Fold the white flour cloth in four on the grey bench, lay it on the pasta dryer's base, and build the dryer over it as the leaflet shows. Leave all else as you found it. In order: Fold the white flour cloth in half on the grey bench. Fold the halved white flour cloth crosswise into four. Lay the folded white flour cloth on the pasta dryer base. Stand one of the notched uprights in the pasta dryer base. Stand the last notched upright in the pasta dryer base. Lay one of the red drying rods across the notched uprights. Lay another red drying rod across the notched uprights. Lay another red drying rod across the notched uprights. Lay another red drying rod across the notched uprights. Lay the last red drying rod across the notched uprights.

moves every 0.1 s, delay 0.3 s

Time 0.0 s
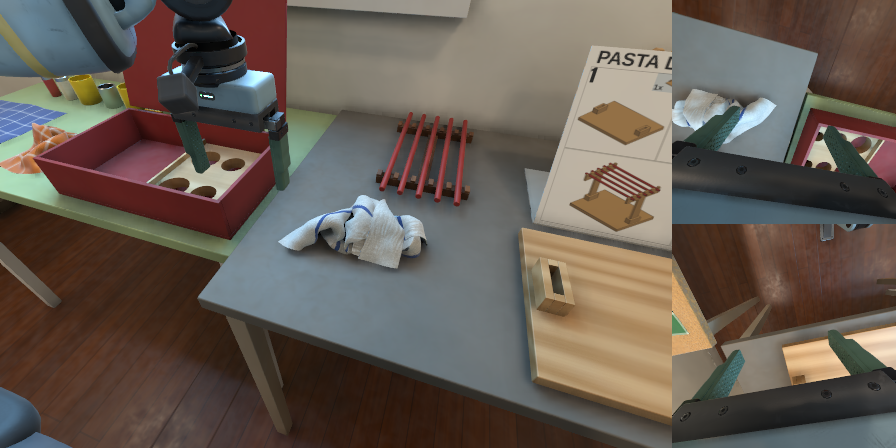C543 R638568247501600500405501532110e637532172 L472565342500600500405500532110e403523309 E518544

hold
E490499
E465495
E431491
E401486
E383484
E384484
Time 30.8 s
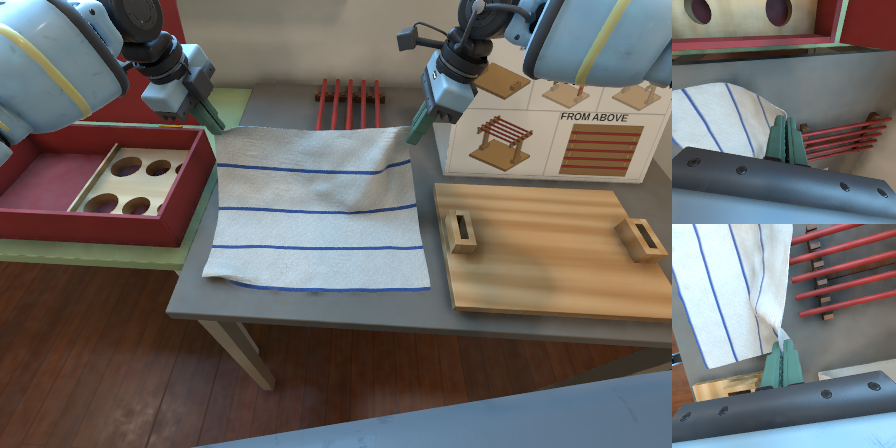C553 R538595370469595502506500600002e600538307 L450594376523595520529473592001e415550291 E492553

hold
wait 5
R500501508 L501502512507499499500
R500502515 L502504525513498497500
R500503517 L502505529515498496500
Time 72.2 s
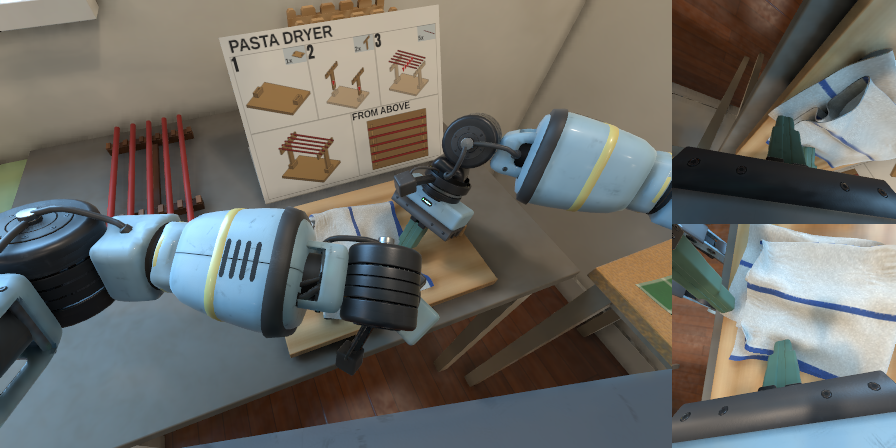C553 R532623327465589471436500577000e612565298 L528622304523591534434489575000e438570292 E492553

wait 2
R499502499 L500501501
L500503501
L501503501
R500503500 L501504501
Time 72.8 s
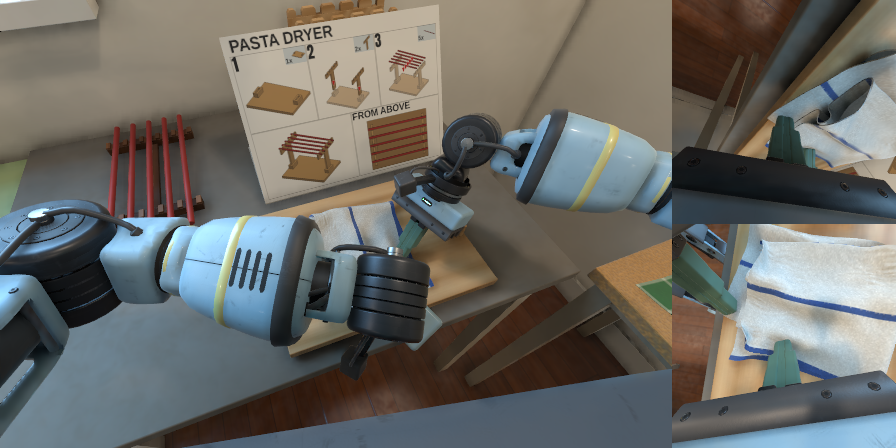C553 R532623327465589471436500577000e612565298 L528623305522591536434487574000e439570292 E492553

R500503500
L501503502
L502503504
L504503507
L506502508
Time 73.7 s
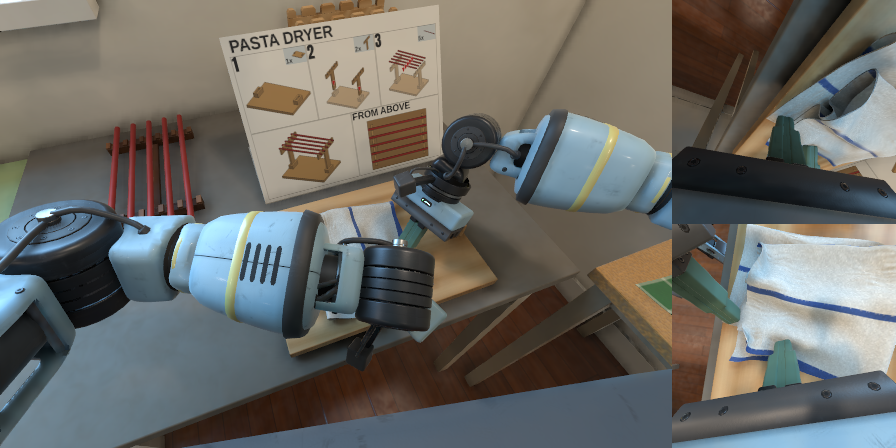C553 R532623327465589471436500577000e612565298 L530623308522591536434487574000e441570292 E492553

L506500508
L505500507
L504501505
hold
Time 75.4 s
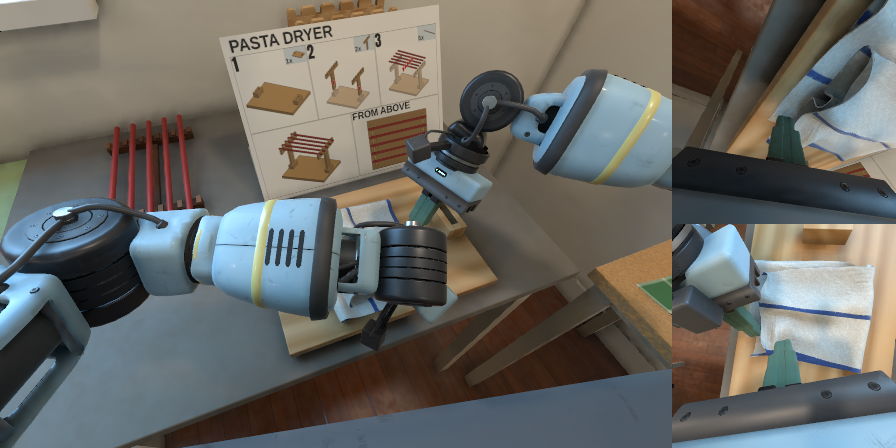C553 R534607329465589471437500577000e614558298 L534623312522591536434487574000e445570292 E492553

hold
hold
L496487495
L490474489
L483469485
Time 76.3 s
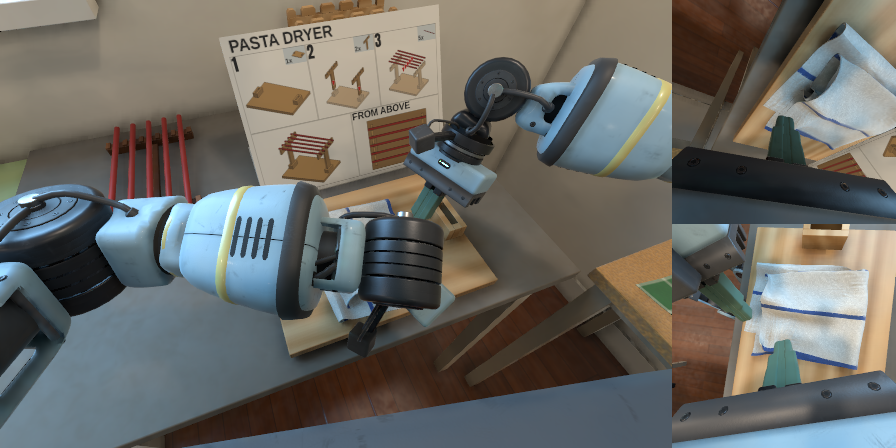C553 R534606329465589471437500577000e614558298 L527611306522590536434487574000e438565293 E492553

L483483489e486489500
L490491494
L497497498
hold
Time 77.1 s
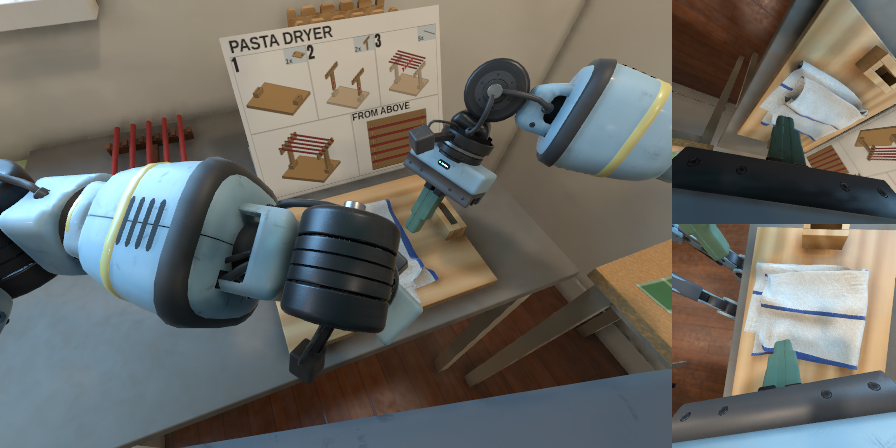C553 R534606329465589471437500577000e614558298 L517600299522591536434487574000e429560293 E492553

R500502495499521493535 L448482496496501500500
R500502496500522492500 L444481496495501501500
R500502495500523492500 L441480496494500501500e443485473
R501502495499524492500 L441480496494500501500
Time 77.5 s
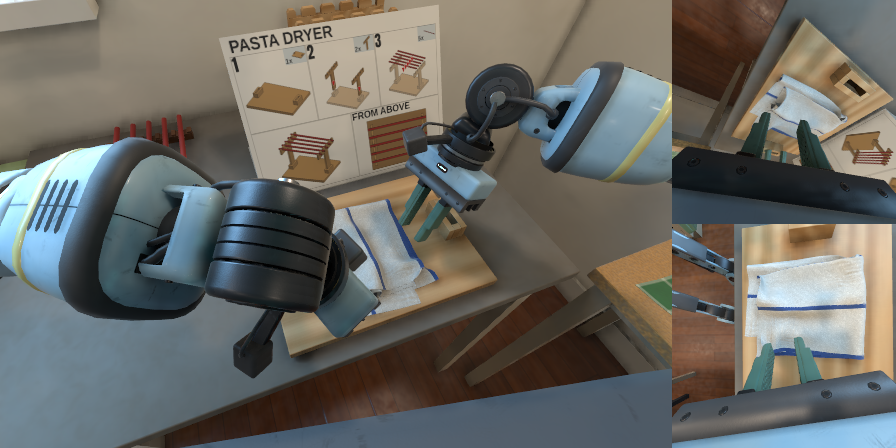C553 R534607327466592478456505589042e616557297 L500594298523592531435491575040e412557289 E492553

R502503494499524492500 L440479496495501501500
R502503493499523492500 L441480495495501501500
R502505492499524492500 L440480495494500501500
R502505491499524491500e500496501 L441480496494500500500
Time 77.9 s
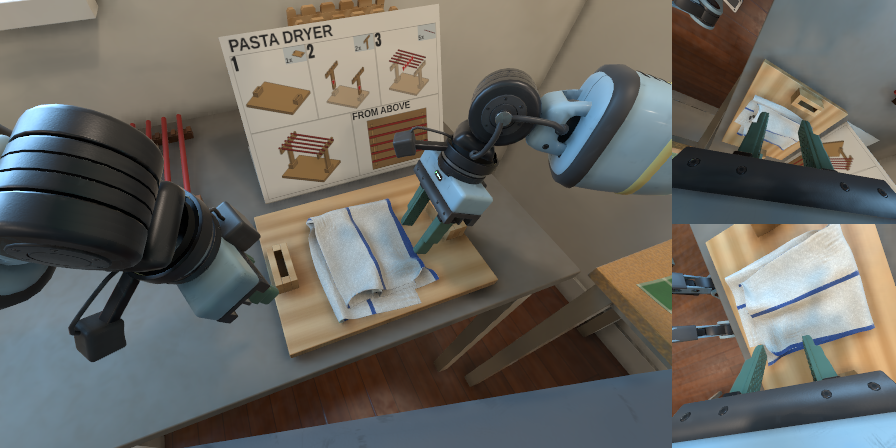C553 R534607325472595488490509599048e618556296 L475585296522595524436496576040e388551275 E492553

R503505490499523491500e498495502 L440479497494500500500
R503505489499523491500e497496503 L439479496494501501500
R504507488499524492500 L441480496495501501500
R505507487499524492500 L441480496495500501500
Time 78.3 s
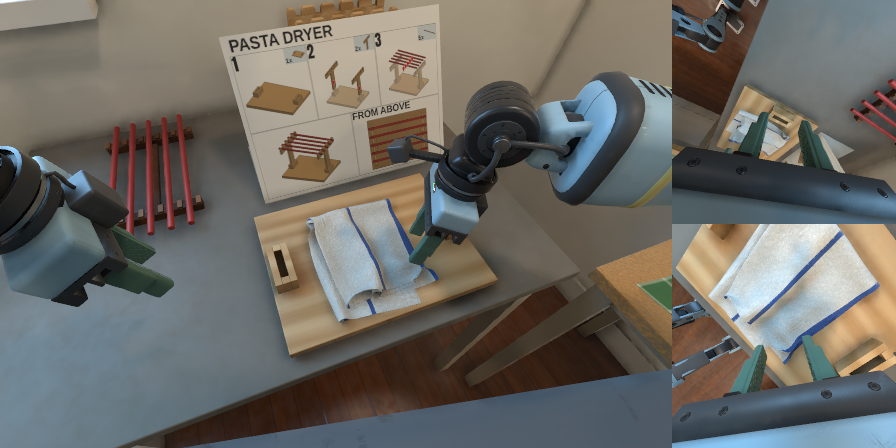C553 R535610321481598496526509596048e618554297 L449577294522596516436502577040e371548254 E492553

R505506487499523492500 L442480496495500501500
R504506487499522492500 L446482496495501501500
R503506488500520493500 L451484497495500501500
R502505491500514495500 L463488498496500501500
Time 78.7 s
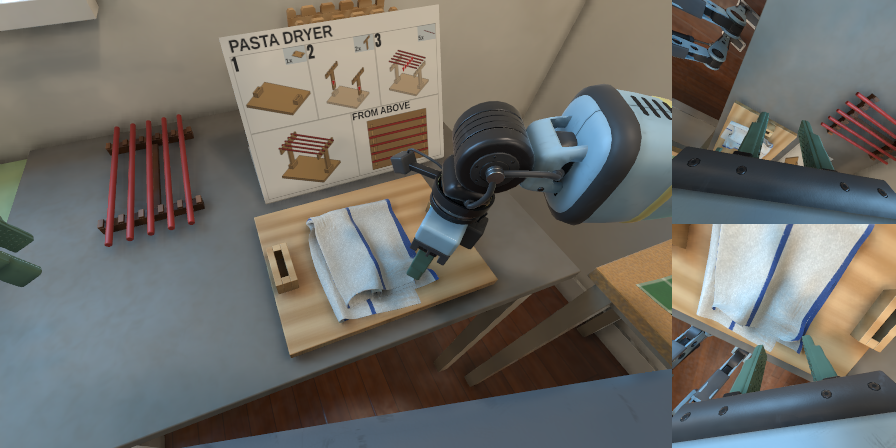C553 R537612316491600499558505581048e616554298 L424568292521597509437507577040e363544236 E492553

R502503495499509496500 L476492498
R501501497499505498500 L489496500499500501500e499495496
Le500495499
hold
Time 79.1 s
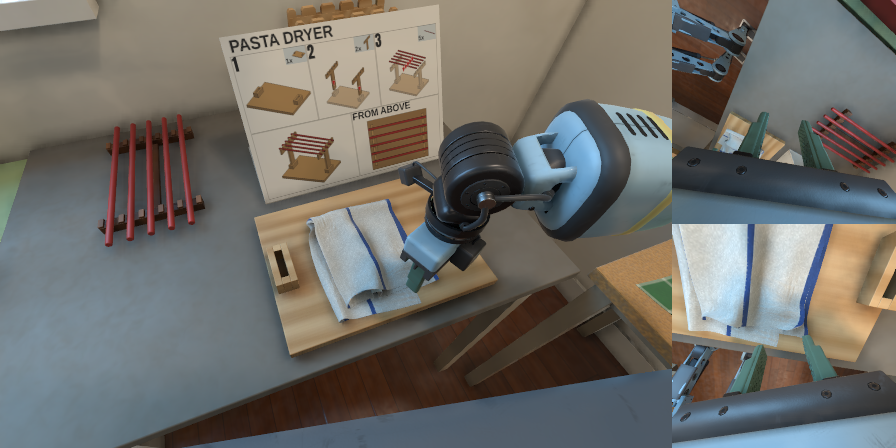C553 R538614312500600500575500566048e614556299 L407562290521598503437511577040e361543229 E492553

hold
hold
hold
R501510500
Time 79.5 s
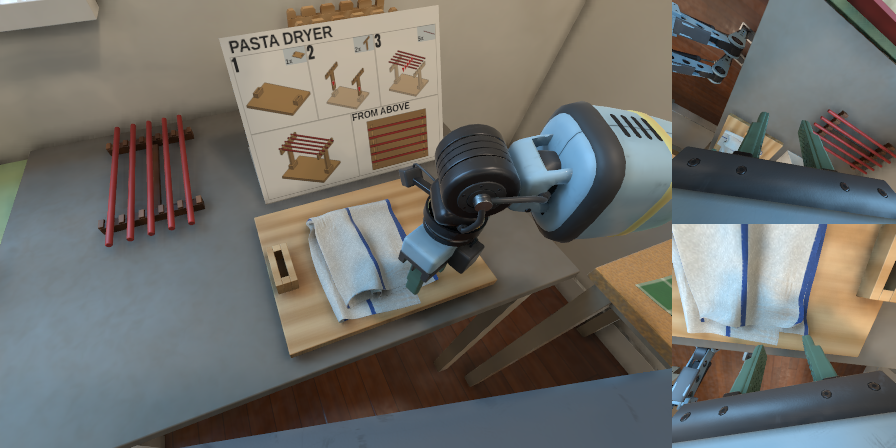C553 R538614312500600500576500565048e614556299 L406562291521598503437511577040e361542229 E492553

R502520500
R502523500500501500500
R501520501
R501512501
hold
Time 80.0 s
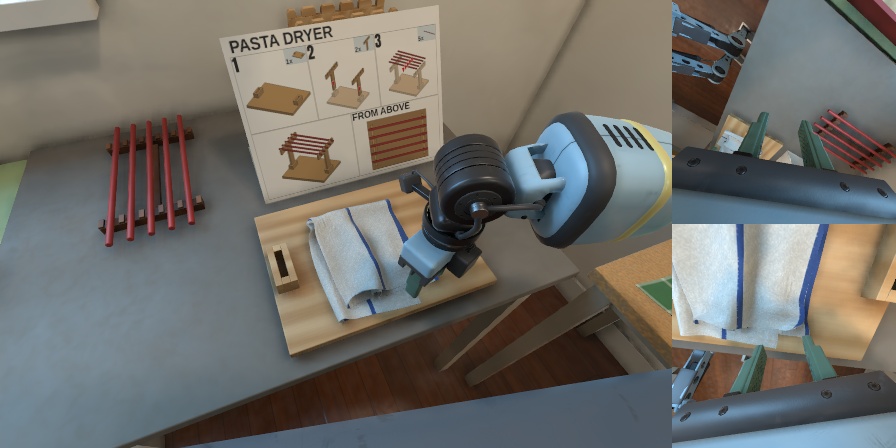C553 R539620312500600500576500565048e614559298 L406562291520598503437511577040e361542229 E492553

hold
hold
hold
R500501500
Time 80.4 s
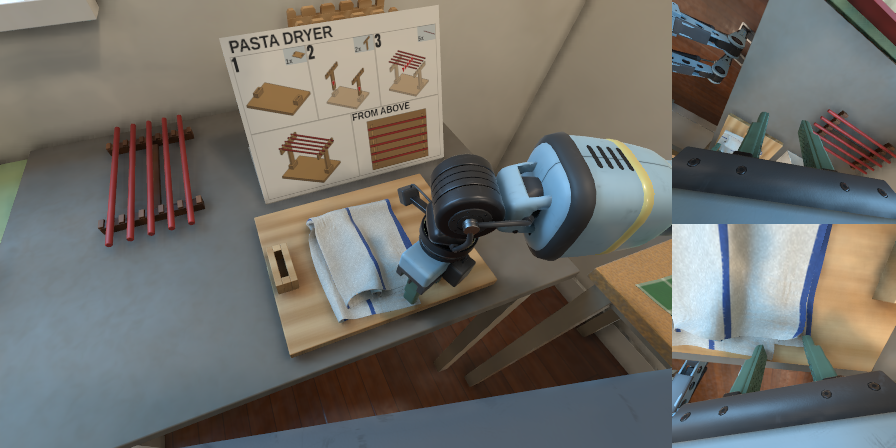C553 R539624312500600500577500564048e614560298 L406562291520598503437511577040e361542229 E492553

R500502500
R500503499
R500504499
hold
R500504500500500500500
hold
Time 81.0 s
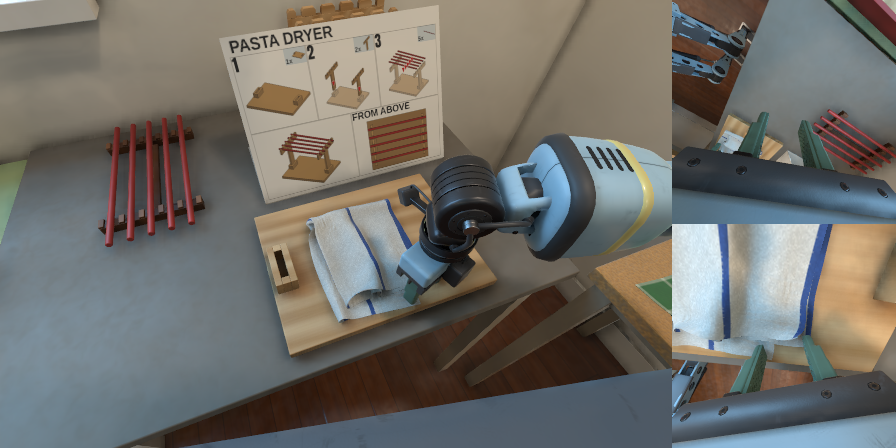C553 R539624312500600500577500564048e614561298 L406562291520598503437511577040e361542229 E492553

hold
R500503499500500500490
R500503499500500500490
R500503500499500499490 L500500500
R501503500499500499490
R501503500500500500490
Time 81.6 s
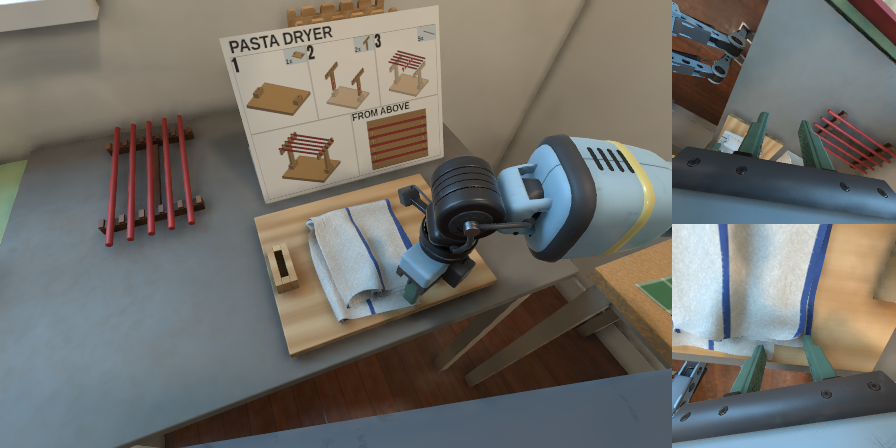C553 R539624312499600501577500564039e614561298 L406562291520598503437511577040e361542229 E492553

R501503500500500500490
R501503500500500499490
R501503500500500499493
hold
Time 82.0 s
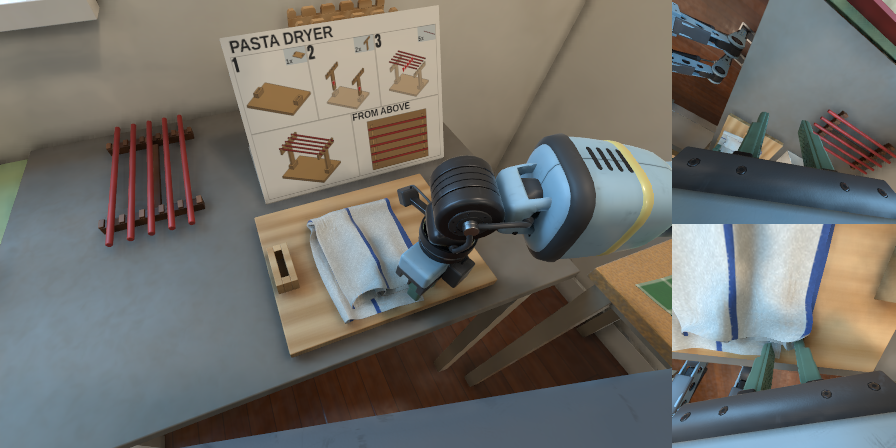C553 R539624312499600500577500564021e614561298 L406562291521598503437511577040e361542229 E492553

hold
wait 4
R501489500
R501477500
R500470500
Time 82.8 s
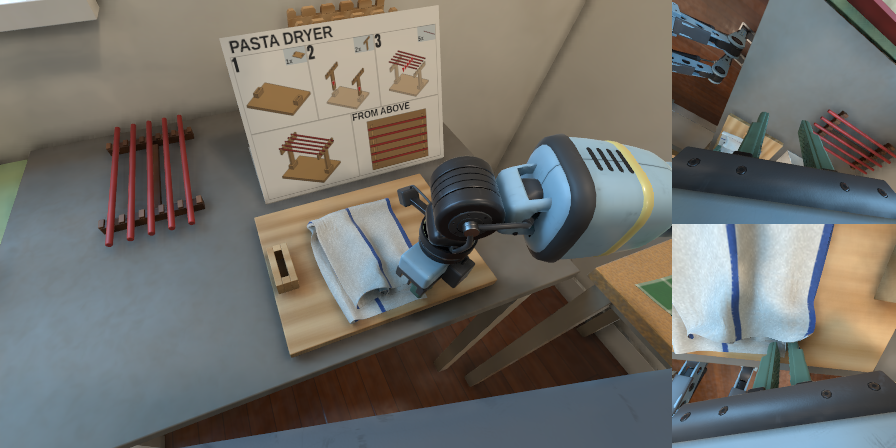C553 R539624312500600501577500564013e614561298 L406562291521598503437511577040e361542229 E492553

R500470500
R500472500
R500478500
R500488501
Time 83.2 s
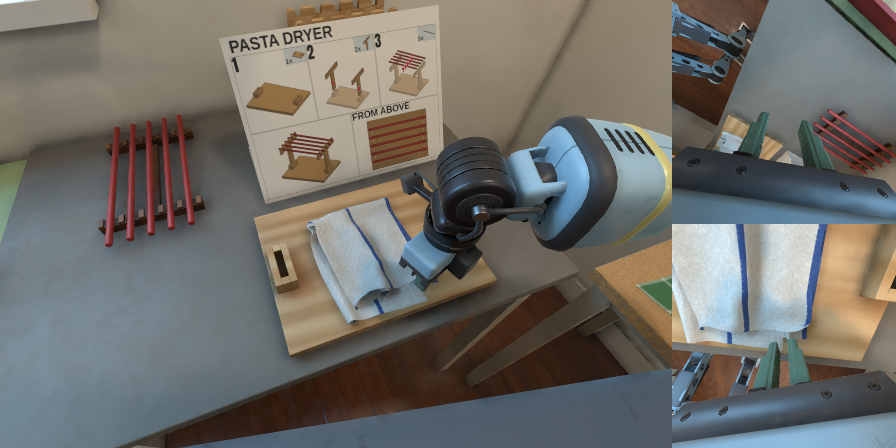C553 R539615312500600500577500564012e615556298 L406562290520598503437511577040e361542229 E492553

hold
hold
hold
R509494505500498500528
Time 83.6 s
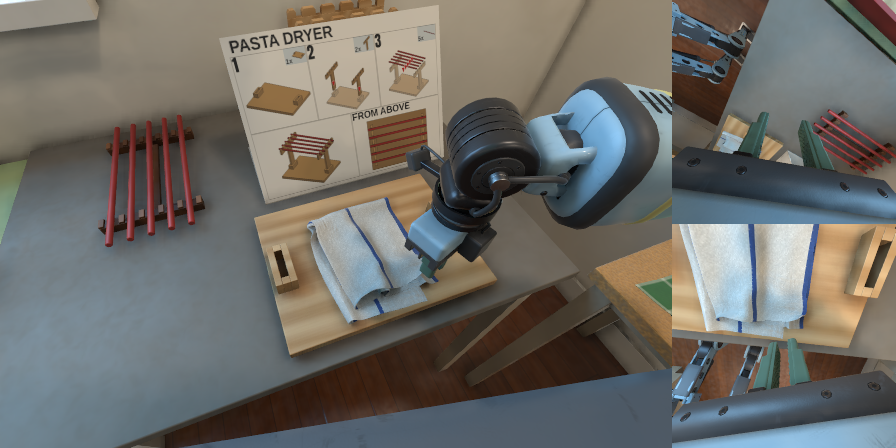C553 R539607312500600500577500564012e615553299 L406562290520598503437511577040e361542229 E492553

R520486512500496500500
R531478519500495500500
R539473525500493500500e525483481
R544469528500492500500e523482480
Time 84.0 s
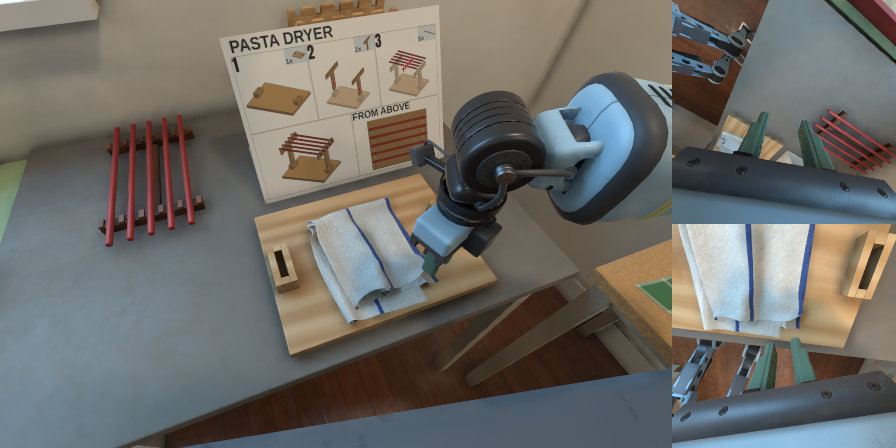C553 R543604315500600500575500566034e618552297 L406562290521598503437511577040e361542229 E492553

R546467529500491500500e521485480
R546467529500491500500e516487483
R546468529500491500500
R547467529500491500500
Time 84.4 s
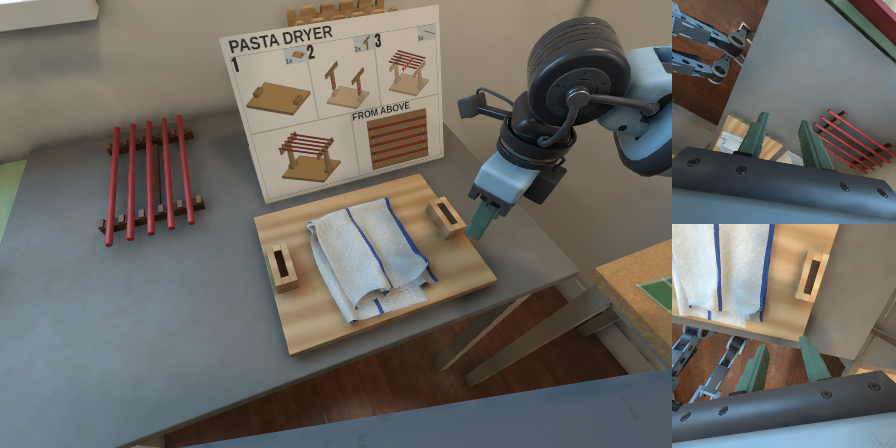C553 R561591326500600500567500574040e628545288 L406562291521598503437511577040e361542229 E492553

R546468529500491500500
R546468529500491499500
R546467529501491499500
R545467529501491499500
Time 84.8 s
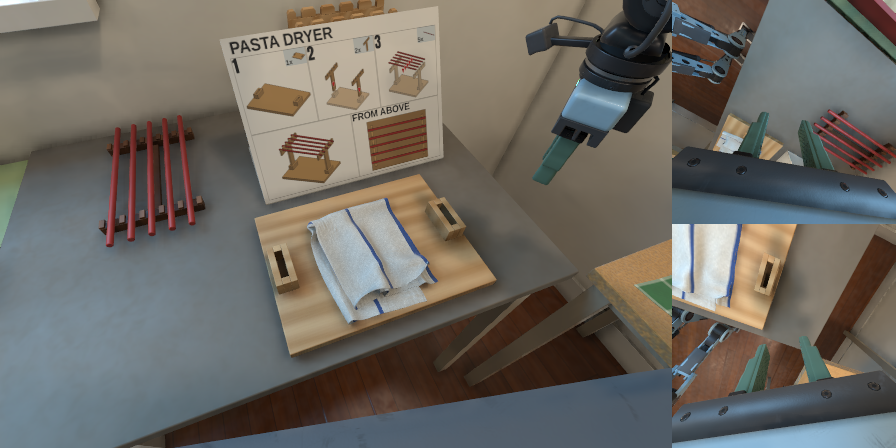C553 R582577338499600500557501582040e632541284 L406563291521598503437511577040e361542229 E492553

R545468529500491500500e492481507 Le499500500
R539472526500492500500e490476507
R533476522501494499500e490478506
R523482516501496499500e491484505
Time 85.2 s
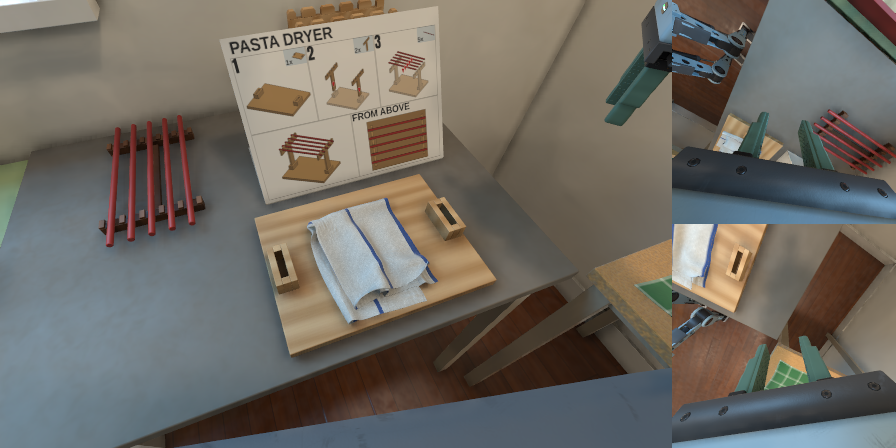C553 R602563350499600499545501589040e630535285 L406562291520598503437511577040e361542229 E492553

R515490510500497499500
R507496505
hold
hold
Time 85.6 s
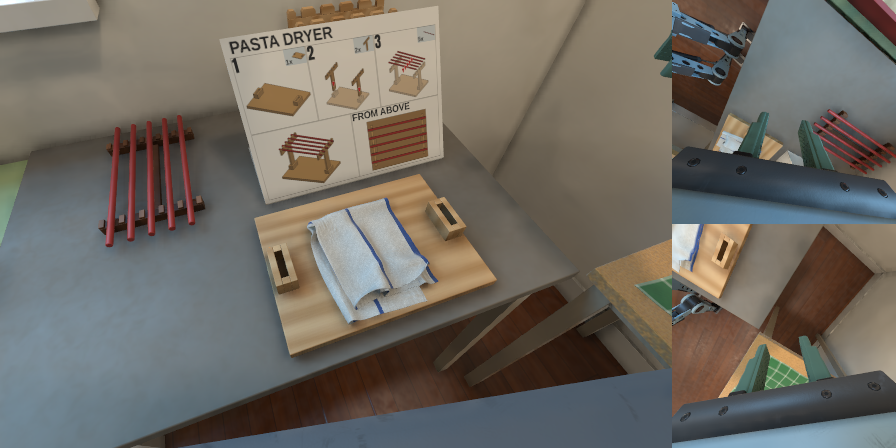C553 R613555357499600499539501592040e627528287 L406562291520598503437511577040e361542228 E492553

hold
B501499502
B503495510
B507490521
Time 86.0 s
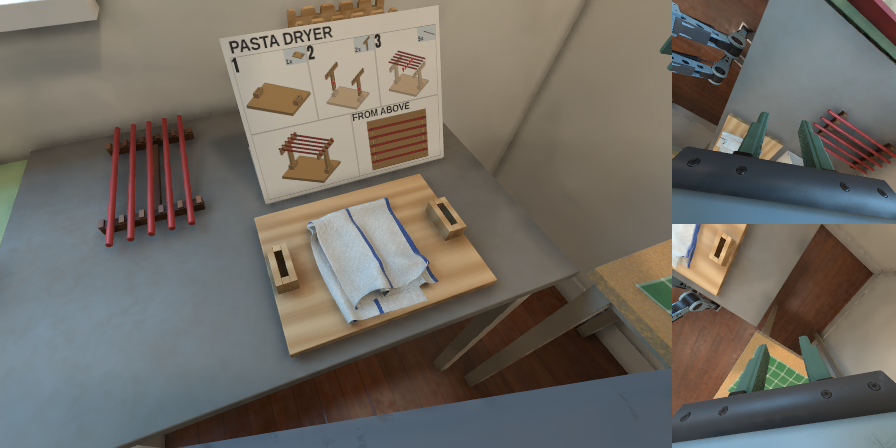C553 R613555358500600500539501592040e626528288 L406562291520598503437511577040e361542228 E492553

B511485531
B514480541
B517475550
B520472559
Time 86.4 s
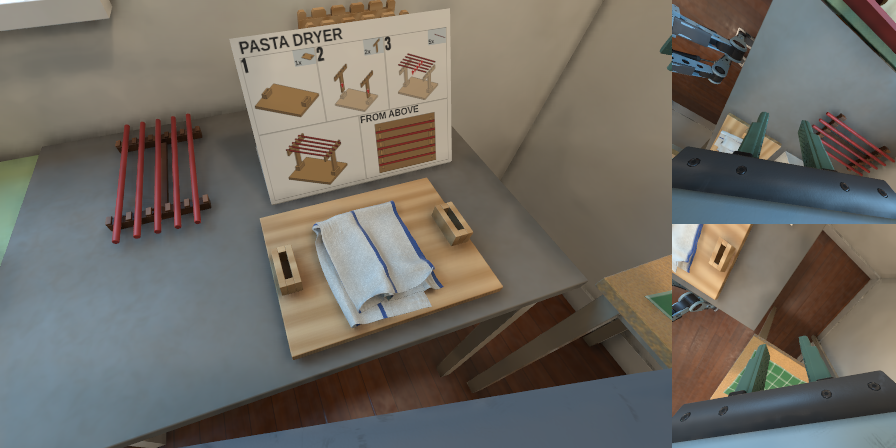C553 R613554358500600500539500592040e626528288 L406562291521598503437511577040e361542229 E492553

B523469565
B525467570
B525466572
B526466574
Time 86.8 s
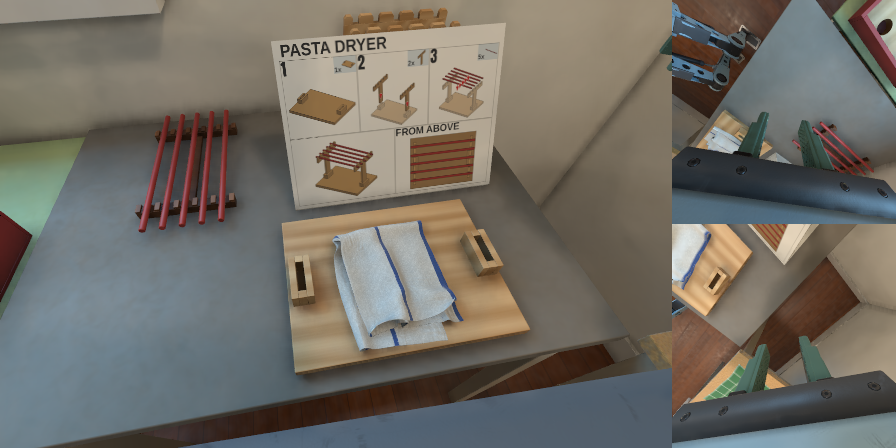C553 R613554358500600500539500592040e626528288 L406562291521598503437511577040e361542229 E492553

B526466574
B525466572
B524467569
L500500500 B522470563
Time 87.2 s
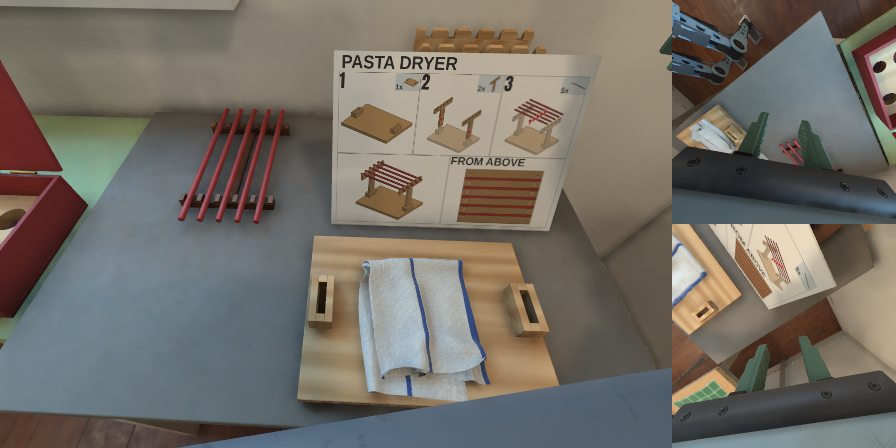C553 R613555358500600499539501592040e626528288 L406562291520598503437511577040e361542229 E492553

B520473557
B517476550
B514480541
B511485531
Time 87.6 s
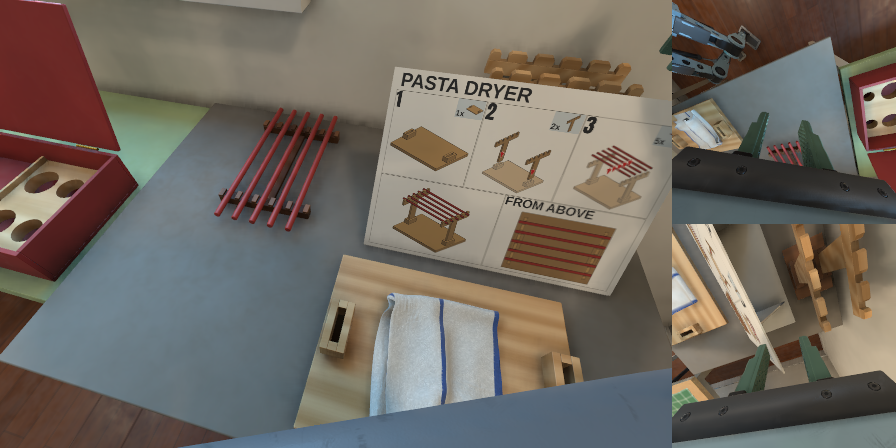C553 R613555358500600499539501592040e626528288 L406562290520598503437511577040e361542228 E492553

B507490521
B503496510
hold
hold
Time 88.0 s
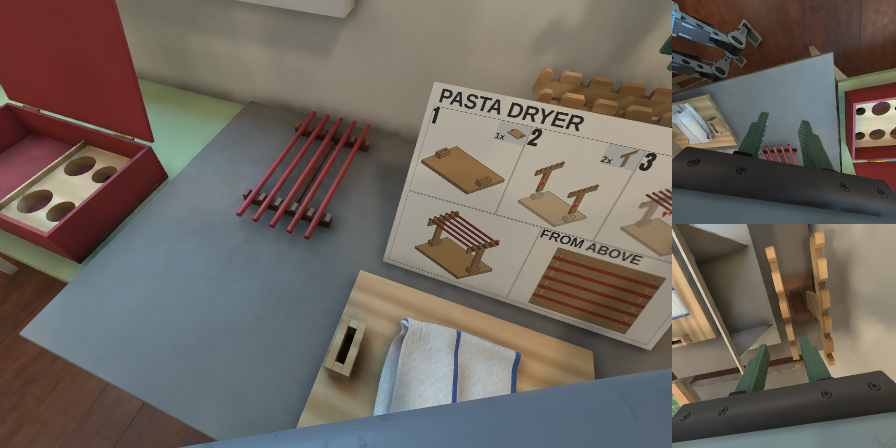C553 R613555358500600499539501592040e626528287 L406562290520598503437511577040e361542228 E492553

hold
hold
R502513501
R503526500
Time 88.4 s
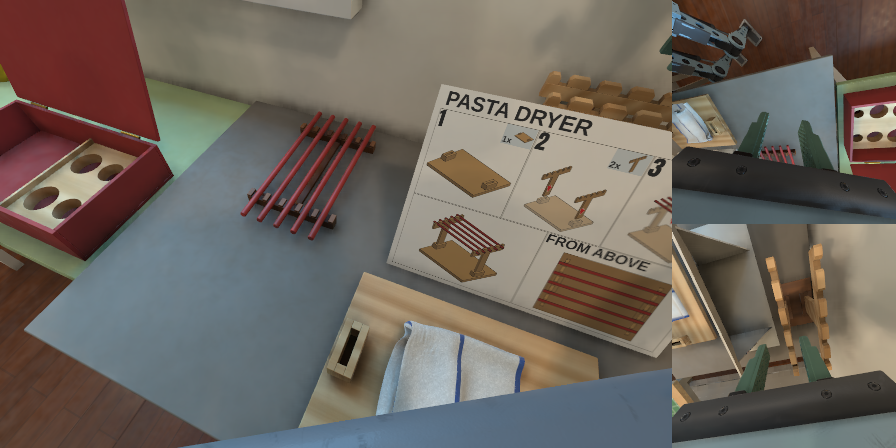C553 R613554358500600500539500592040e626528288 L406562291521598503437511577040e361542229 E492553

R504534500
R503535500
R502533500
R502528500
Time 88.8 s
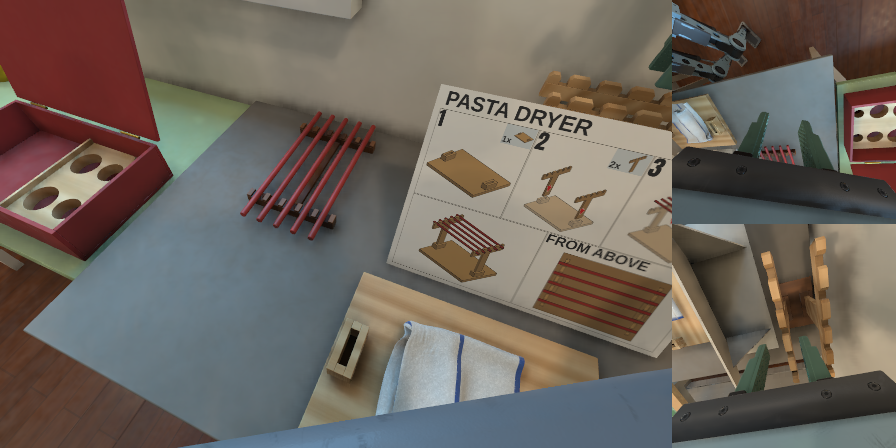C553 R614564358500600500539500592040e628532286 L406562291521598503437511577040e361542228 E492553

R501527500
R500526500
R500524500
R500520500
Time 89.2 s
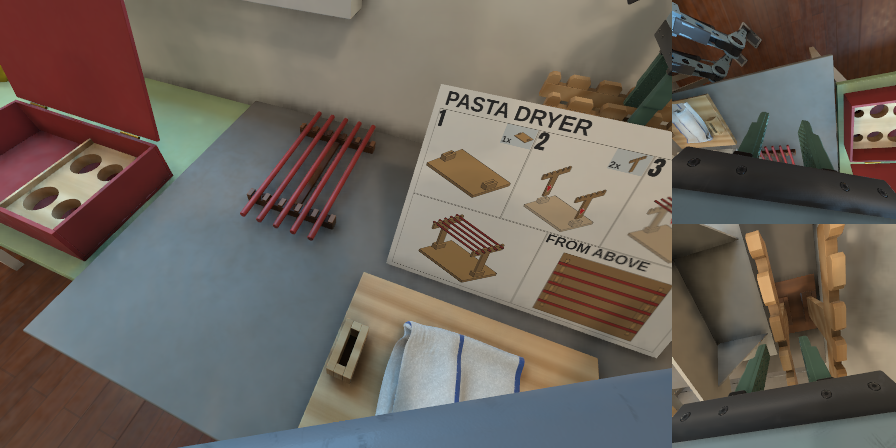C553 R615577358500600499539500592040e631537285 L406562291521598503437511577040e361542228 E492553

R500512500
hold
R500500500501500500500
hold
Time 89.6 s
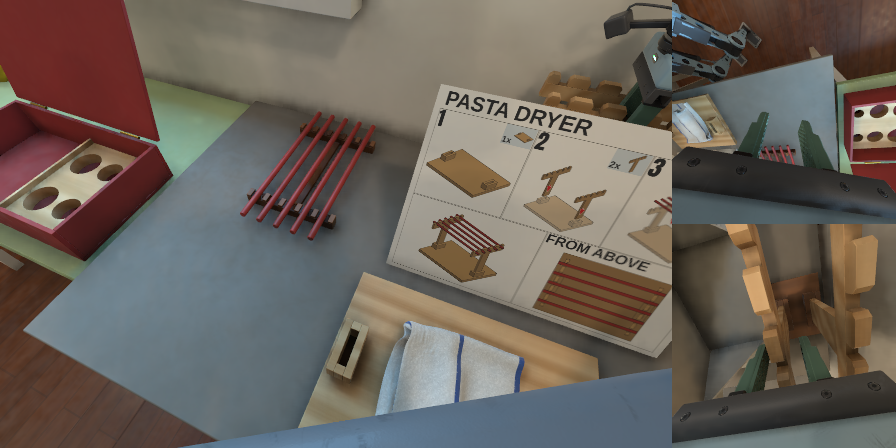C553 R615585358500600499539501592040e632540284 L406562291520598503437511577040e361542228 E492553

hold
R500500500500500500460
hold
hold
